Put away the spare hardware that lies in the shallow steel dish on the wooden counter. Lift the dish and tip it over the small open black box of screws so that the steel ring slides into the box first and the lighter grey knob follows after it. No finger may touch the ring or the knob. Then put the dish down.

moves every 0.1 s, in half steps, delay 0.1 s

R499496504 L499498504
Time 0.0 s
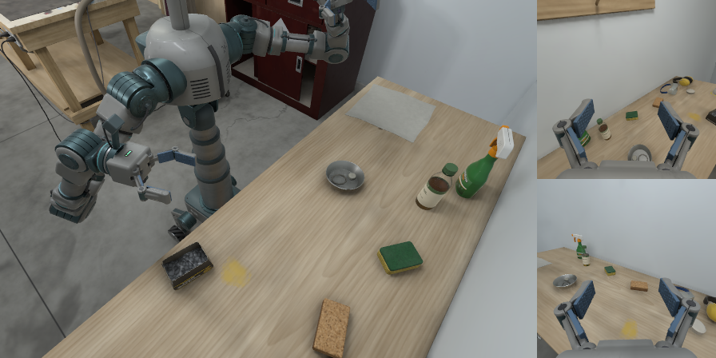C551 R461607336596506473474487404096e366669365 L552567426527507404406524475096e565629513

B501504500
B505514500
B509527500
R511494512 L513500513 B514540500
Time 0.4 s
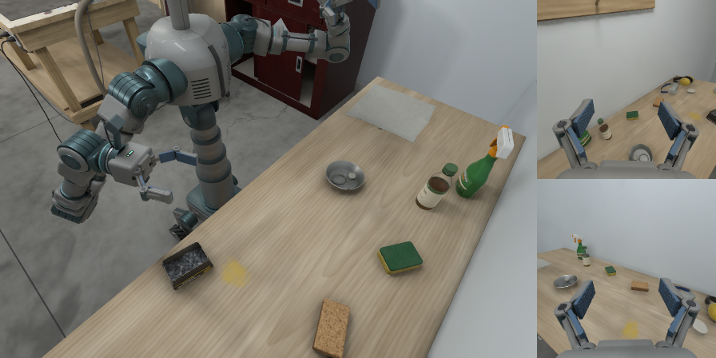C551 R463608337596506473474488404096e368669366 L553566426527507404406524476096e567629515

B517550500
B519557499
B520558499
B519556500
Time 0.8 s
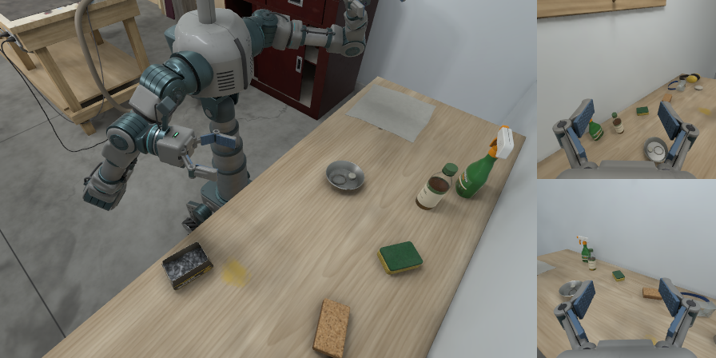C551 R484607352596506473474487404096e385668377 L575567441527507404406523475096e585630529

B517550500
B515542500
B512531500
B507519500
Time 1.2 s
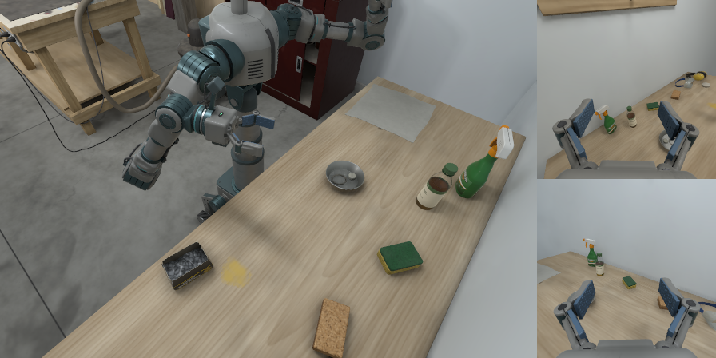C551 R502607365596507473474486404096e405669392 L593567454527507404406523476096e605629540

hold
hold
hold
hold
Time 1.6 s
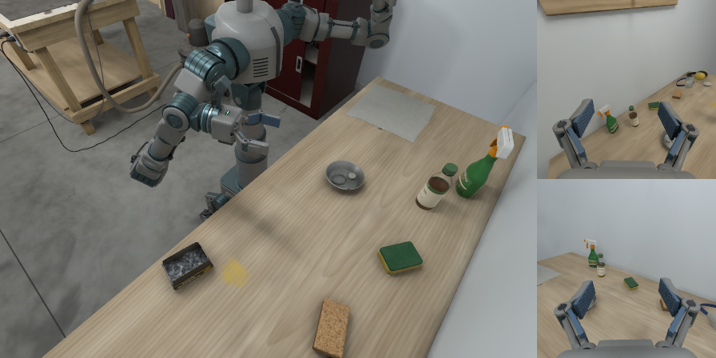C551 R505607366596506473474487404096e409670395 L595566455527507404406524476096e609628541

hold
hold
hold
hold
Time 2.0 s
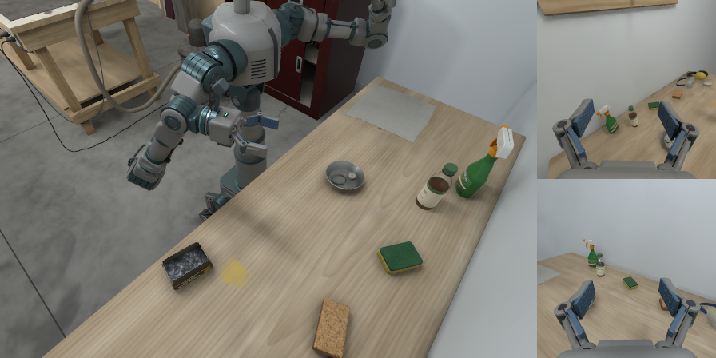C551 R505607365596506473474487404096e409669394 L595567455527507404406524476096e609629542

hold
hold
R514502501500502503500 B500500500
R537506501501504508495
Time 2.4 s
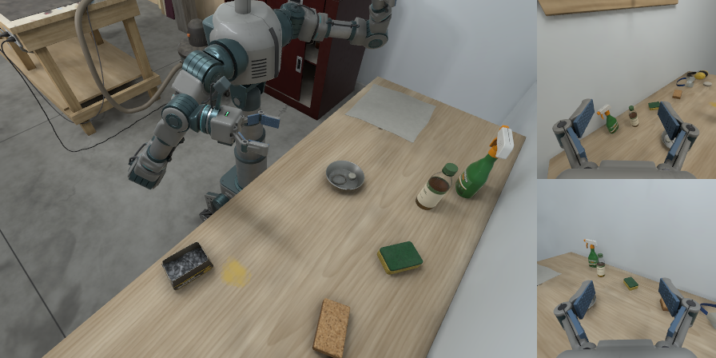C551 R505607366596506473474487404096e409669395 L595567455527507404406524476096e609629542

R565510498503508512500
R587512493503510515489
R589512491502510514500 L502498504
R583512492502508514500
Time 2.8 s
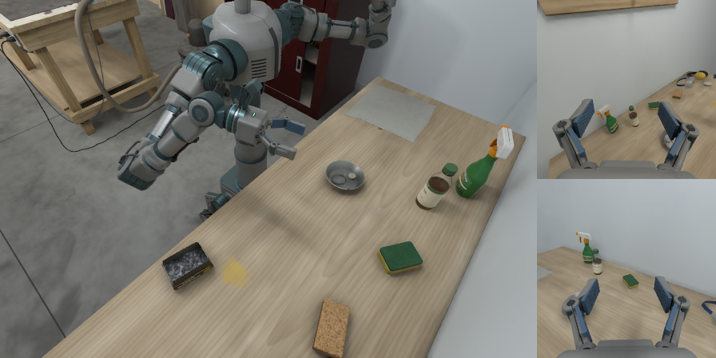C551 R521610365593516468470486406085e410657384 L595567455527507404406524475096e609629542

R572510493501506511491
R556508494501506508500e524414460
R543508494502506507500e555482470
R544506496502506507500e579532471
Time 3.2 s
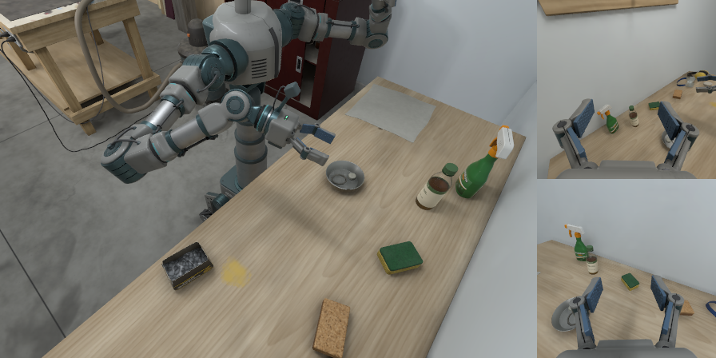C551 R536613363590524464467485407076e414634373 L595567455527507404406524475096e609629543

R551508500501506508489
R570514502503506512500
R592522507503508515484
R600528518503510518500
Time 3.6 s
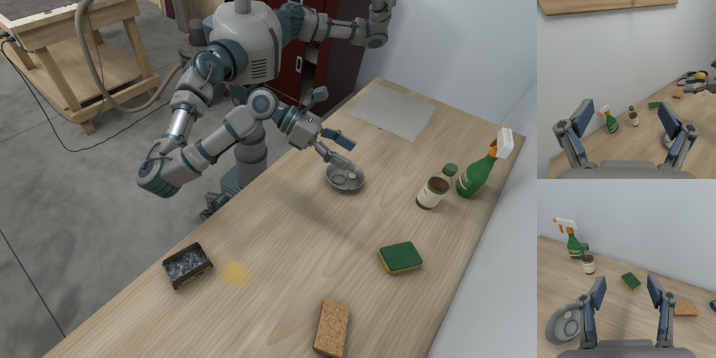C551 R549616362586532460464484408063e434642367 L595567455527507404406524475096e609629542

R597532529502512520483
R586538543502514520500
R575546557504514521485
R556552570504514521500
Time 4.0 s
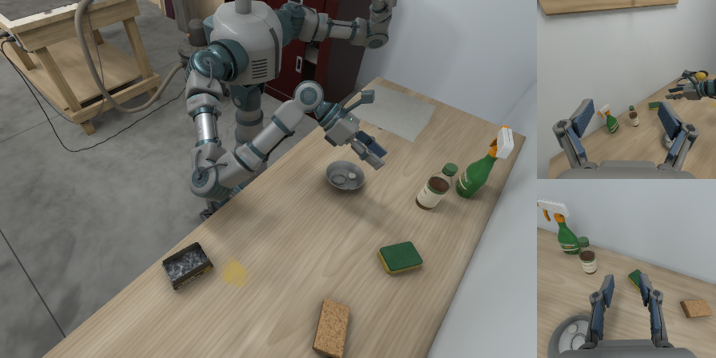C551 R569625368576545454458480411038e465647367 L596567455527507404406524475096e609629543

R542554579504512521492e588496524
R524556586505512519500e566476514
R507556587503512518500e554462510
R494558587503512518500e549458509
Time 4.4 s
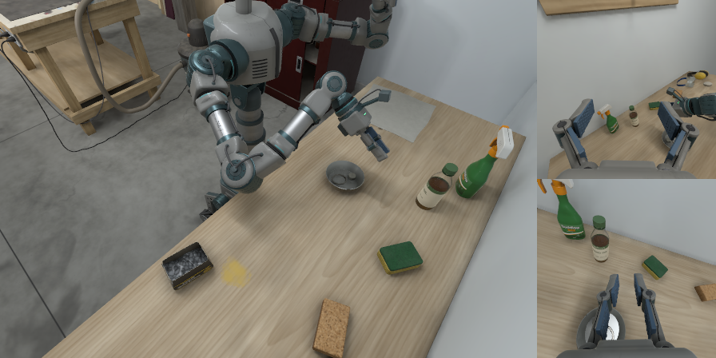C551 R578638386564557449453476415024e485645372 L596567456527507404406523476096e609629543

R487560587506510518500e550460511
R480562586506510518500e550460514
R474562581505510519500e551462520
R469564575505510519500e548466523
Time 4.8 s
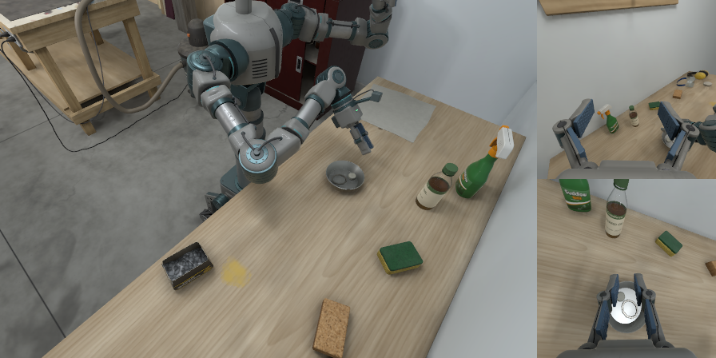C551 R575652404552566445450472418024e495636375 L596567456527507404406523476096e609629543

R468564566505510519500e545470523
R472552544505510517500e533478519
R481538523504508511500e522484515
R490520510503504505500e508488503
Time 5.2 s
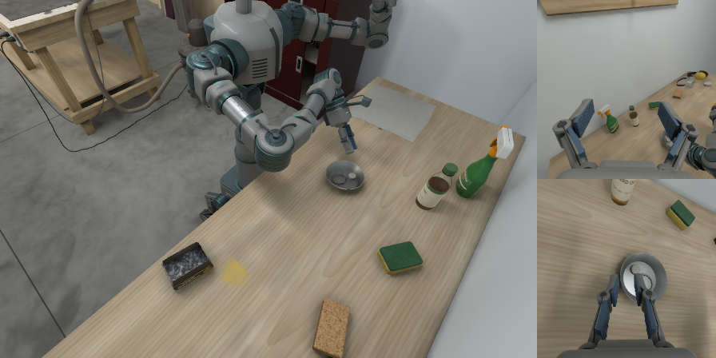C551 R569664417539573444448467421024e505630380 L596567456527507404406523476096e609629543

Re502498501
R496498499502500501500
hold
hold
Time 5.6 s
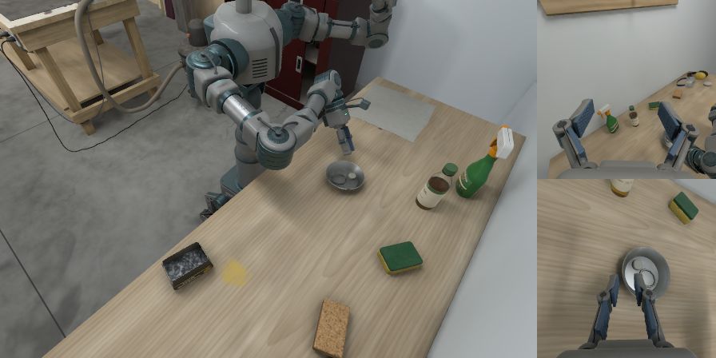C551 R569666417537574444447467422024e506629380 L596567456527507404406523476096e609629543

hold
R497494500
R496494499
hold
hold
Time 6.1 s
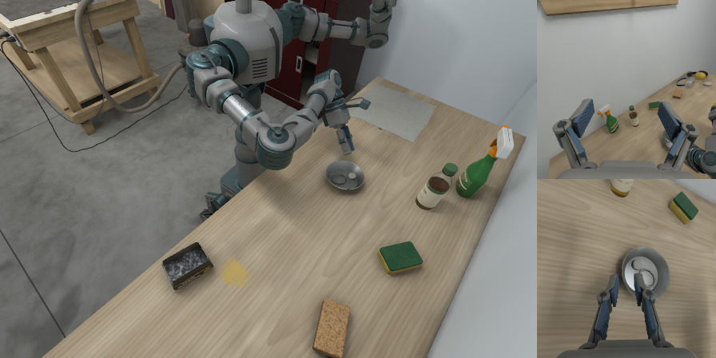C551 R569666417537574444447467422024e506629380 L596567456527507404406523476096e609629543

hold
R504510495e500490497
R510524487e500482497
R512534482e498480496
R513536480e497482495
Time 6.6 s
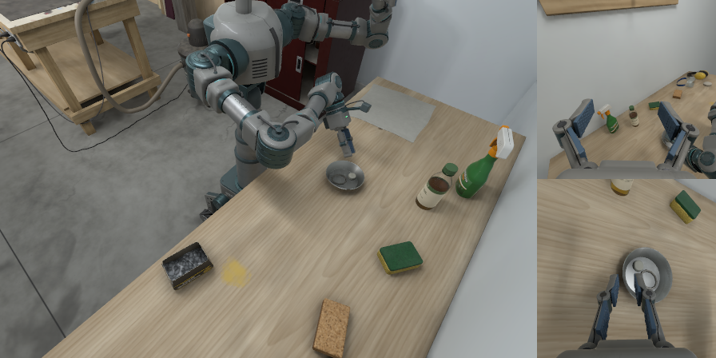C551 R570669416537574444447467422024e506627380 L596567456527507404406523476096e609629543

R509530482e498490499
R506522487e498492499
R502516491e502492501
R502508494e501486498
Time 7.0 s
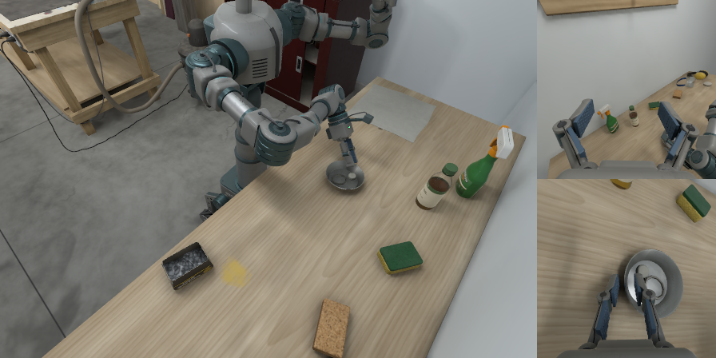C551 R573676412536574444447467422024e505624379 L596567456527507404406523476096e609629543

hold
R497498500
hold
R497496500500500500476
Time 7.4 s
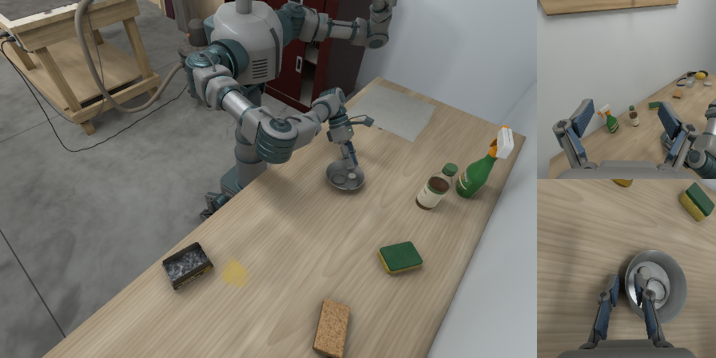C551 R573678411537574444447467422024e506622379 L596567456527507404406523476096e609629542

hold
hold
hold
hold
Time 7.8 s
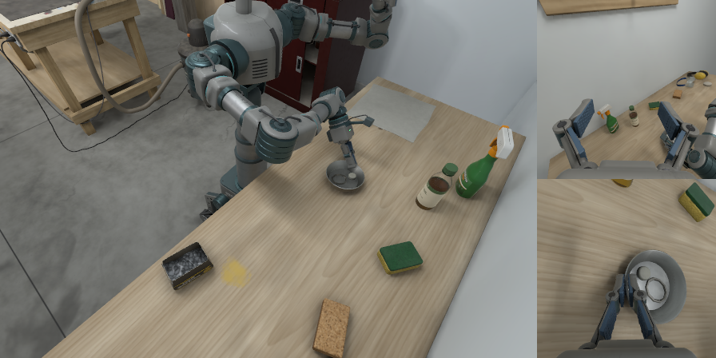C551 R573678411537574444447467422004e506622379 L596567456527507404406523476096e609629542

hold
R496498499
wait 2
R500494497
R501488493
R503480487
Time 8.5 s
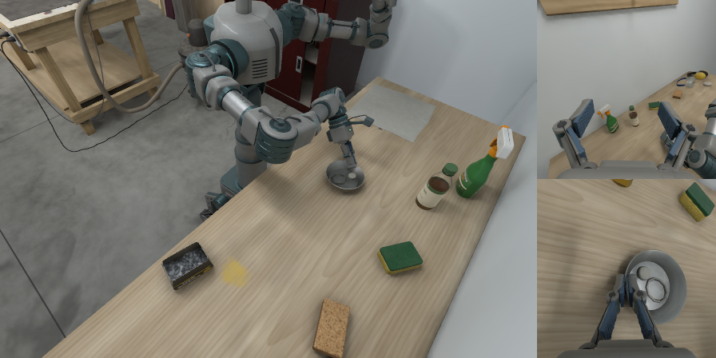C551 R573677411537574444447467422004e506622379 L596567456527507404406523476096e609629542

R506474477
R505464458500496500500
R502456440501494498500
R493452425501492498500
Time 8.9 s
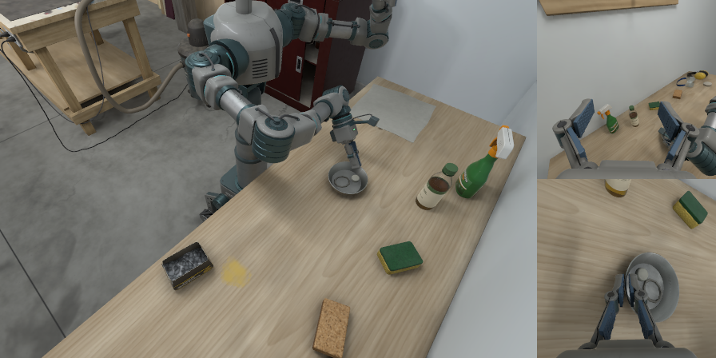C551 R575673406537574444448467421007e502619377 L596567456527507404406523476096e609629542

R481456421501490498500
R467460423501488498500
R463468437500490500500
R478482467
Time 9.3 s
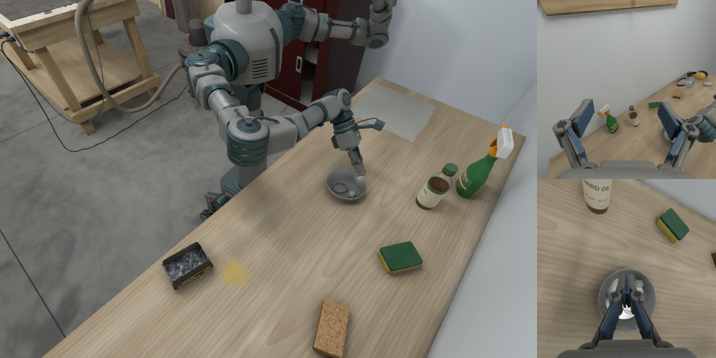C551 R572664389542575448454468417000e487614368 L596567456527507404406523476096e609629542

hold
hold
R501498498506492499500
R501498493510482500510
